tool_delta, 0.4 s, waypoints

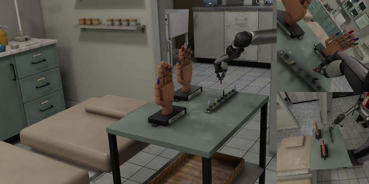R 332 483 1574, -1 100 0, -78 -1 62, 0, tips 12 35 104, 14 44 105, 5 37 57, -8 34 51. Base. Camera 1468, -3 31 95, 100 8 0

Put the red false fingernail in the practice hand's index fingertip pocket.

R575531420501500499501t501510496i501490496m500500497r500500497 B500500500
